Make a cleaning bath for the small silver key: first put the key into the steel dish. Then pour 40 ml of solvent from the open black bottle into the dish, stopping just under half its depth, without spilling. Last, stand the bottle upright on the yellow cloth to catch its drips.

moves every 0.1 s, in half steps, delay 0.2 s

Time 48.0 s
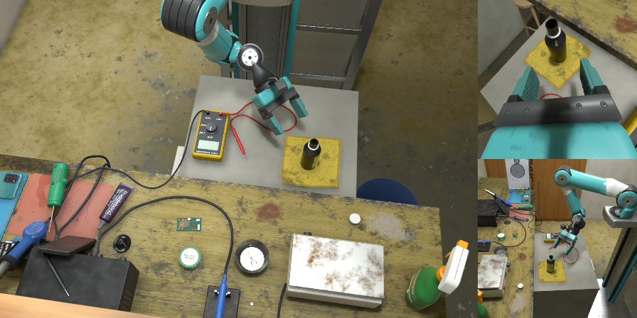C563 R527750403553553434423499437072e470667417

hold
hold
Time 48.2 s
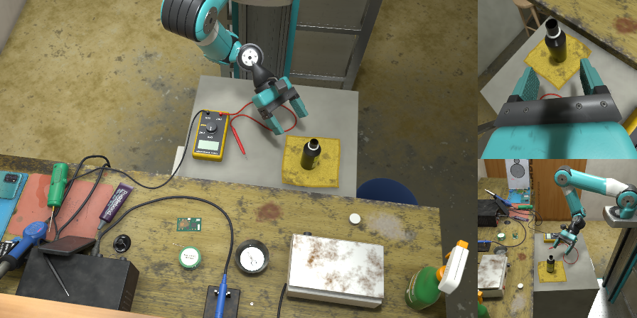C563 R527750403553553434423499437072e470667417

hold
hold
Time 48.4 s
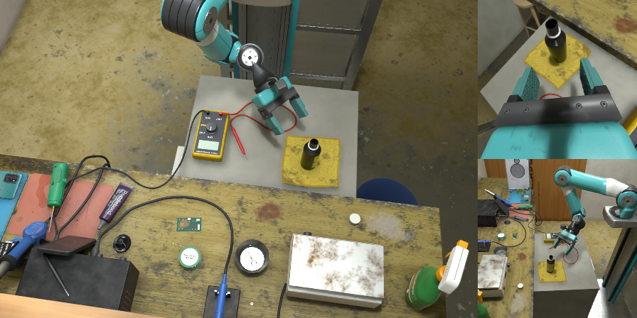C563 R527750403553553434423499437072e470667417

hold
hold
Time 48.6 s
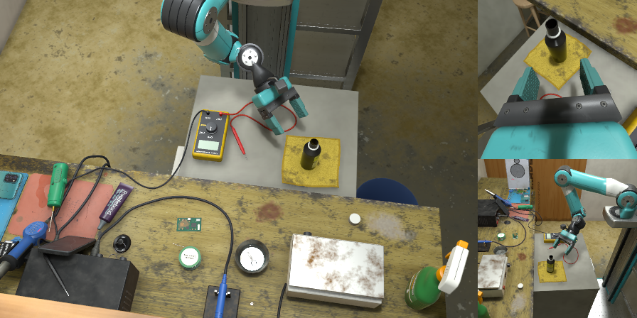C563 R527750403553553434423499437072e470667417

hold
hold
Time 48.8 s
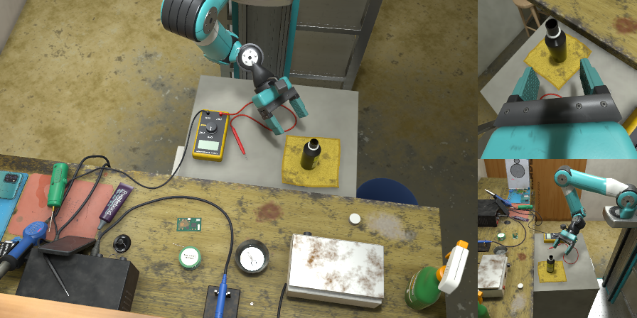C563 R527750403553553434423499437072e470667417

hold
hold
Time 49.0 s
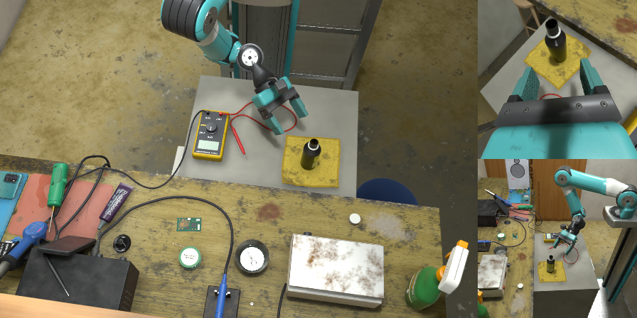C563 R527750403553553434423499437072e470667417

done
